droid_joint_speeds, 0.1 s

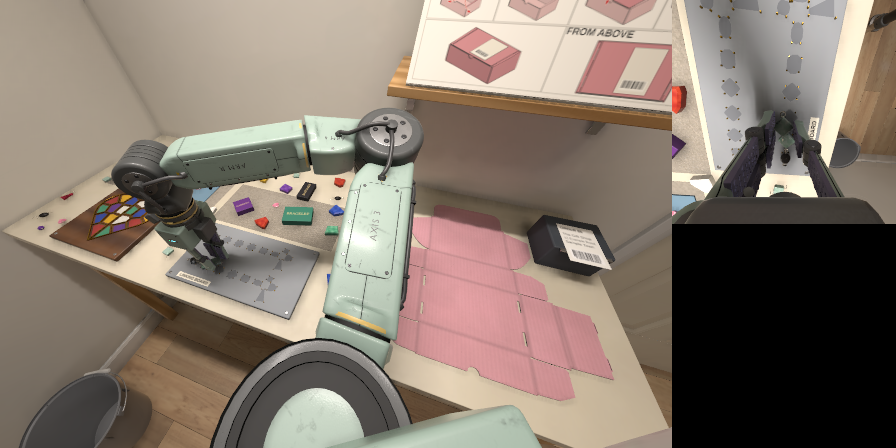R joints 32 108 -85 120 -73 86 24, 583 205 834, 1 0 -100, -90 44 -1, 22. Torso joints 564. Base. Head -11 49. Camera 233 -15 1291, 65 -13 -75, -20 -98 0

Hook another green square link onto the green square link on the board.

[-0.01, -0.03, -0.06, 0.05, -0.05, -0.05, 0.07, 0.84, 0.000, 0.000, 0.000, 0.00, 0.00, 0.00]
